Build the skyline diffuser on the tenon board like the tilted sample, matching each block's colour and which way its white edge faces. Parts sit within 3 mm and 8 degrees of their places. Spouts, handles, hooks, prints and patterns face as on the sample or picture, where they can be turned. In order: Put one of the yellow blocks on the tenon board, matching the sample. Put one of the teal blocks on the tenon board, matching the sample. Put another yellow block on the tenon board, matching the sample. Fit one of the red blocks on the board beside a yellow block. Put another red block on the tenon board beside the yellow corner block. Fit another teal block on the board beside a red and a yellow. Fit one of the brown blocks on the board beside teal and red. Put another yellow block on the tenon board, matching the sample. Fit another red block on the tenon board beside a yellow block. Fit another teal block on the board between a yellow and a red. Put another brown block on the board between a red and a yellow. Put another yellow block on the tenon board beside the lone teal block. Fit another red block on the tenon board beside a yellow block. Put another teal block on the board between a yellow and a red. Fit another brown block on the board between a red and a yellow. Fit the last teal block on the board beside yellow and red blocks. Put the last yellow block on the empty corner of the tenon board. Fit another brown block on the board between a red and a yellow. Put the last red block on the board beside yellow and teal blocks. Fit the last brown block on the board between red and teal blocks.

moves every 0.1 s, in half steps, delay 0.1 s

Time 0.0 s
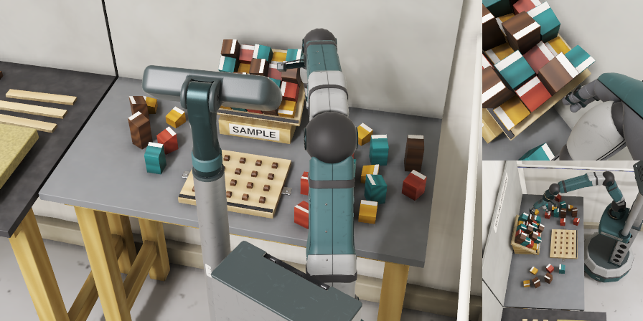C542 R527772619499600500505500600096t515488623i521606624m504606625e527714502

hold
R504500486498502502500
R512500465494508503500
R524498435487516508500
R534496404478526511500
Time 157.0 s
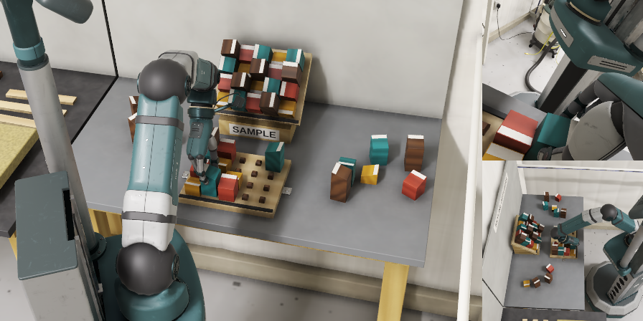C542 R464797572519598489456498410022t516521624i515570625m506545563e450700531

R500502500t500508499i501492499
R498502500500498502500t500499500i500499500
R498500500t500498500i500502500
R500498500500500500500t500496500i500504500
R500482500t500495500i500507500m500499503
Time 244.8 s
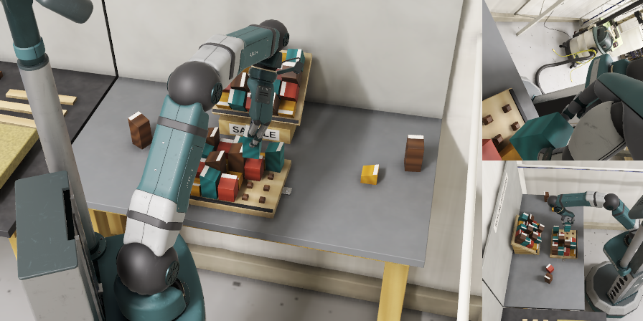C542 R490772576472596508494507400022t516520624i515570625m506545563e465697523

hold
hold
hold
R502506500500502500500
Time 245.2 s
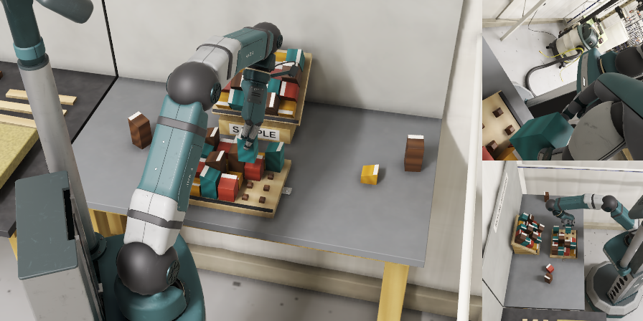C542 R488773576475597503489500401022t516520624i515570625m506545563e465699525

R502514500498502500500
R502522500
R500526500
R500536498t501513497i502488497m500500499
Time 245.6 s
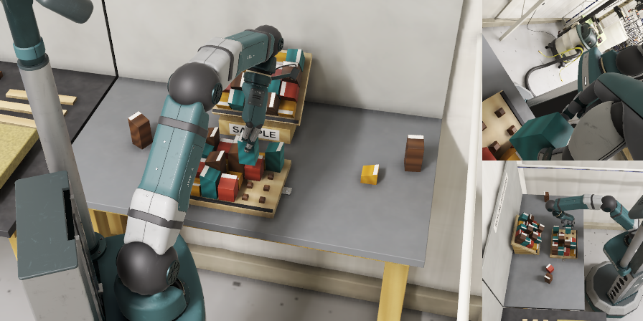C542 R489775576475597502488499401022t516520624i515570625m506545563e465700526

R500546498t500508499i501492499
R500550500t500506499i500494499
R500550500m500500501
R498550502
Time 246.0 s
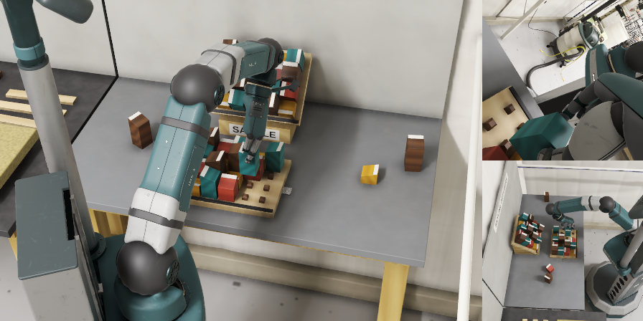C542 R489785576475597502488499401023t515520624i515571625m506545562e466702528

R498550502
R498538502
R500524502
R500514500
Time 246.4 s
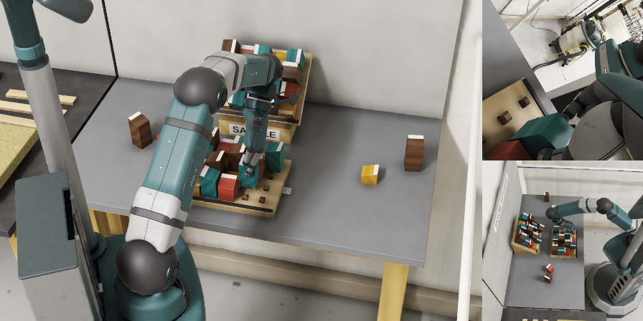C542 R488795576475597502488499401023t515520624i515571625m506545563e467706531

R500510500
hold
Rt501509499i502492499
Rt501510498i502490498
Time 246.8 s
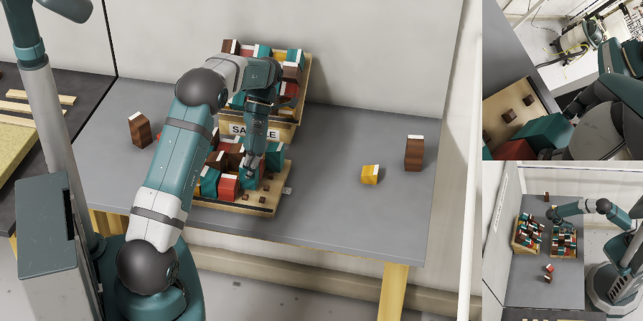C542 R488797576476597502488499401023t515520624i515571625m506545563e468706532

Rt501512498i502489497m500500499
Rt501509499i501491498
Rt500503500i500497500m500501500
R500500500t500499500i500501500m500500501
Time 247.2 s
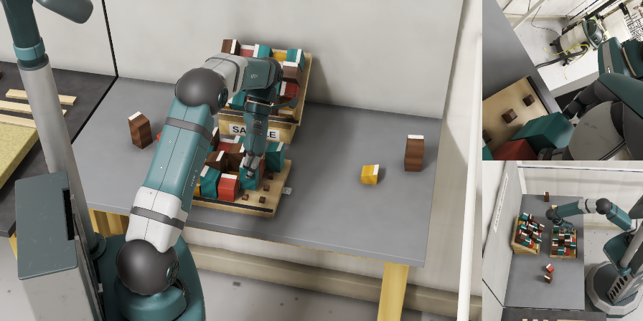C542 R488797576476597502488499401023t515520624i515571625m506545563e468706532

Rt500497500i500503500
R500494500t500495500i500505500
R500466498t500494500i500507500m500499505
R500440496500502498500t500498500i500505500m500500506
R496450483501508492500m500500506
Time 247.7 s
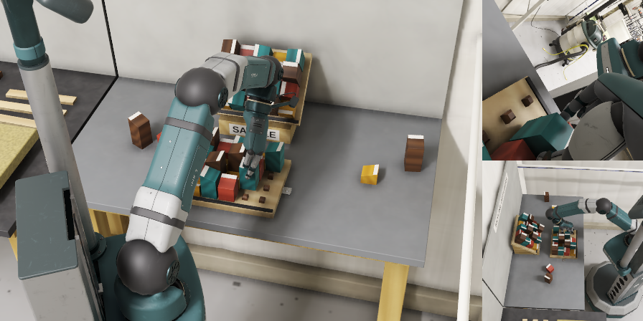C542 R489795576475597502488499401030t515515624i515576625m506544565e467705531

R494478471500516486500m500500506
R493500463498518486500
R494510465498518488500m500499503
R497516477499512492500
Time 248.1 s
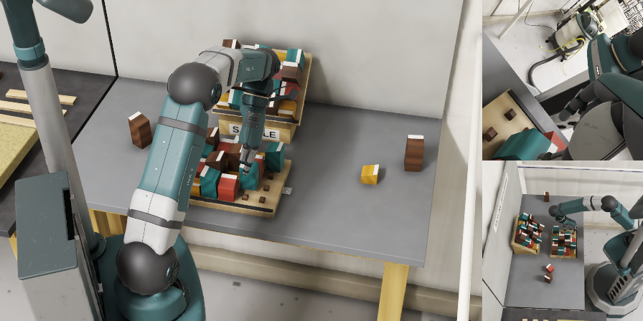C542 R488788571484599504479500402031t515515624i515579625m506544573e465698525

R499518492
R500520500
R500520500
R500520500
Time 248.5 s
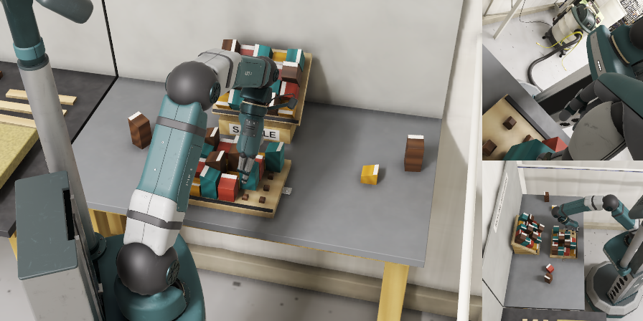C542 R488792569488599504474501404031t514515624i515579625m506543574e465697524

R500524500
R498528502t504501500
R498528502t505501501
R496528503t506500501
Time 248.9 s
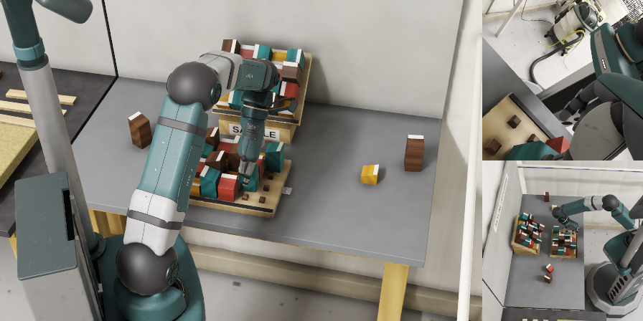C542 R488794568488599506474502404031t512515623i515579625m506543574e465698524

R491522505
R489508505t508500502
R488494502t509500502
R490492503t509500501
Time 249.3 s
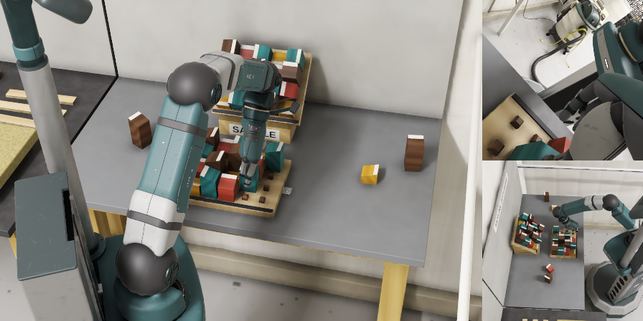C542 R489794568488599507474504404030t511515624i515579625m506543574e465697524

hold
Rt498500499
Rt496499499
R500496500t496496500i500503500
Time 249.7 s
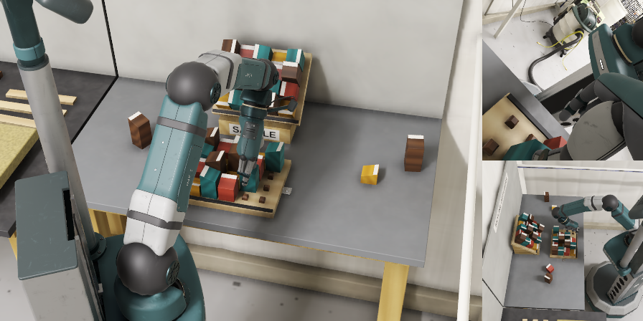C542 R488793568488599504474501403030t520516625i515579625m506543574e465698524

R506482501504498502500
R518468502512494503500
R552476504529484508500t499499500
R586496509545472510500
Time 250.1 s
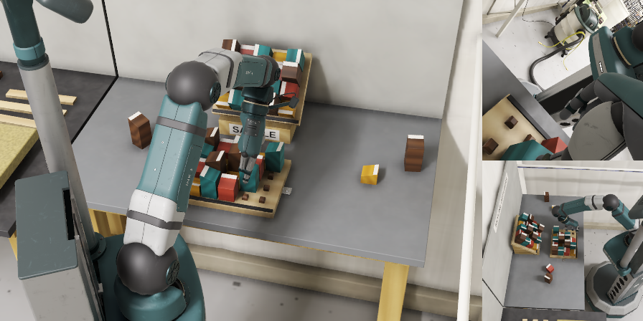C542 R489790569486599507476504403035t516512625i515581625m506543574e465696522

R602512509554460507500
R597518510557452499500
R587518511554446491500
R583518514551442482500
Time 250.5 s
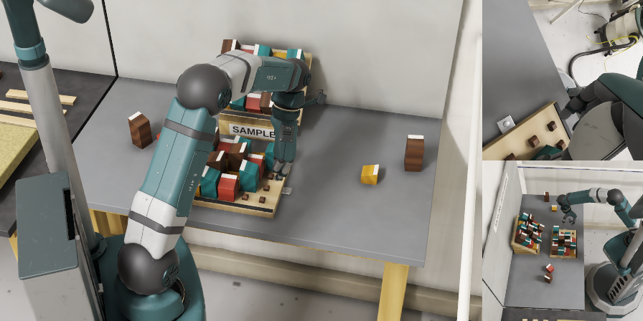C542 R505790571477592532496532405035t515512625i515582625m506543574e470693514

R579518516545438475500
R577518516540436471500
R577516514535436464500
R577516514529436459500
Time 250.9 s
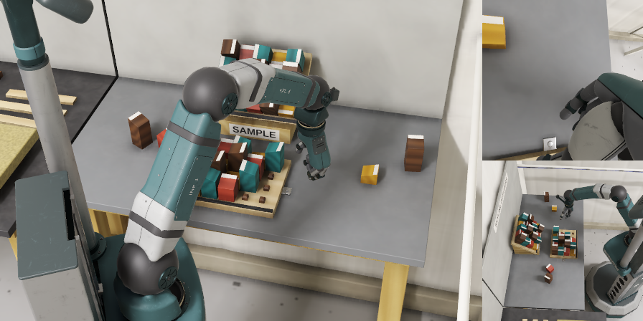C542 R524794575468580551544560433035t515512625i515582625m506543574e474691508

R577514516524436455500
R577514516518438452500
R579514516512442449500
R581516516507444444500
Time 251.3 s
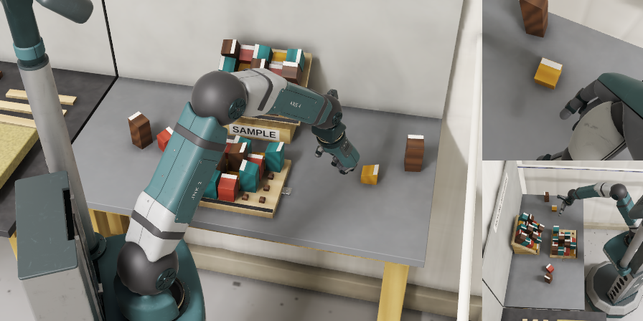C542 R540797579469581550583549473035t515512625i515582625m506543574e478692507

R583516516503448444500
R582516518499454445500
R569512515498468455500
R549510510498480469500
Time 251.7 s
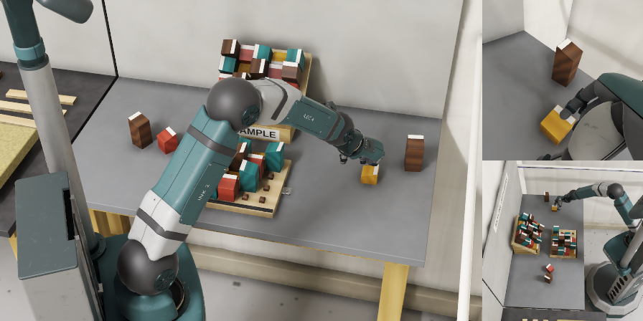C542 R558800582484589542599514509035t515512625i515582625m506543574e484697509

R524506505500490484500
R508502501
hold
hold
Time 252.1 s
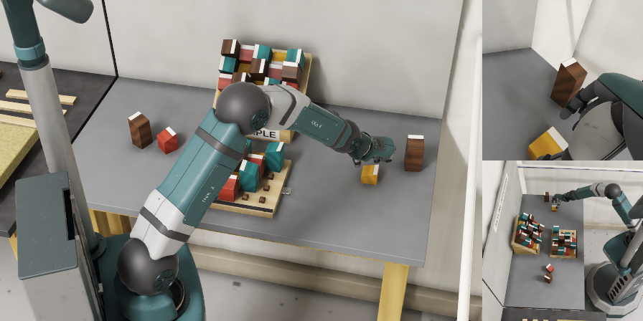C542 R564802584492591540598500519035t515512625i515582625m506543574e487700510

R500514500
R500528500
R500540500
R500544498
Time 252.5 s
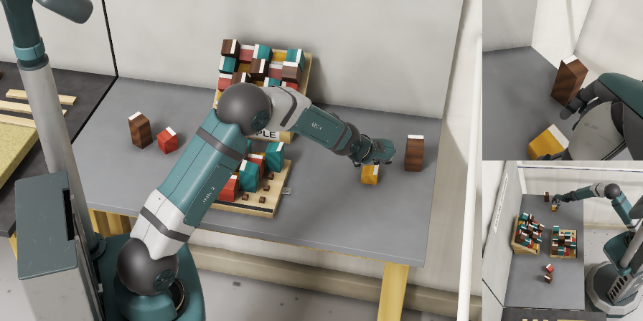C542 R564804584493591541598500519035t515512625i515582625m506543574e488702511

R500536498
R500524500t500505500i500495500
hold
Rt500505500i500495500
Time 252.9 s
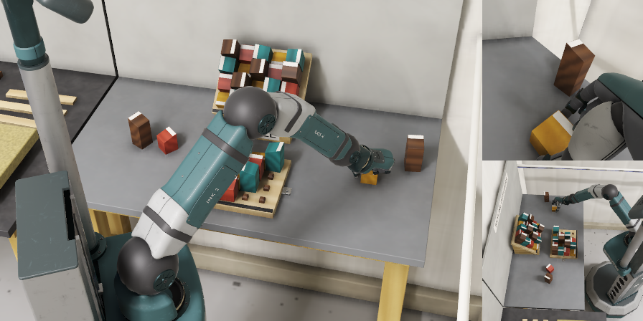C542 R564812584493591541598500518034t515513625i515581625m506543574e491705513

Rt500504500i500495500
R500500498t500504500i500495500
Rt500504500i500495500
Rt500501500i500499500
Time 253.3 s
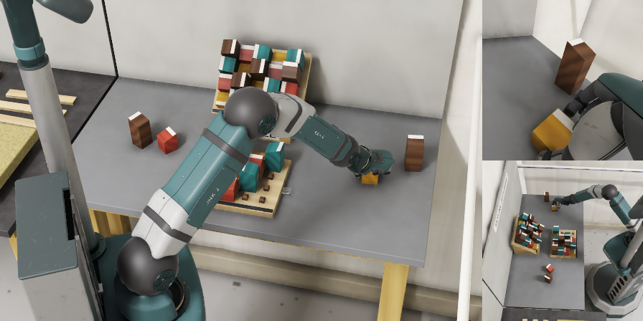C542 R564812584493591541598500518026t515518625i515575625m506543574e491705513

Rt500503499i501497499m500500498
R500500500498498500500m500500497
R500500502490490499500t500505499i500496499m500500497
R500498504480480496500m500500497
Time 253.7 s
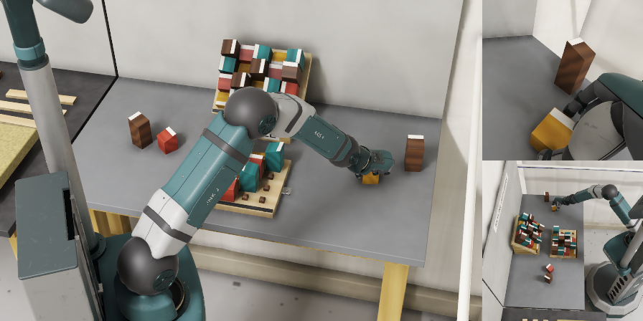C542 R564812583492591540598500519024t515519624i516573625m506543572e491705513

R499498506475470493500t500504500
R499498506471462490500m500500498
R499498506469460486500
R499498506472458484500
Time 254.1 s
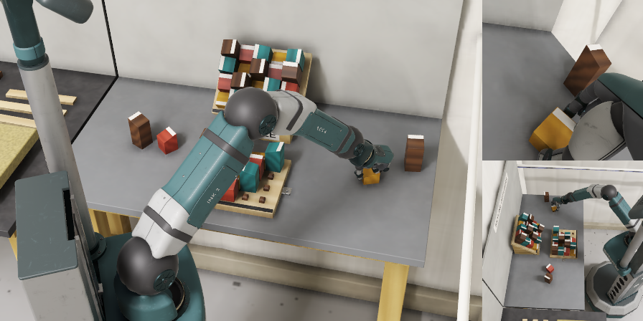C542 R564812584491597522593500538023t515520624i515573625m506543569e491707514

R497500506474456483500
R495500505474456483500
R495500505476458481500
R495500505478458479500
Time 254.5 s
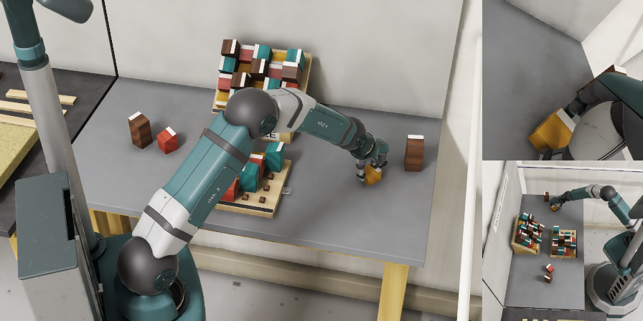C542 R564812584498600503579499561023t515520624i515573625m506543569e491708515

R494500503481458475500
R494500503481458473500
R494500501483458472500
R492502501483460472500
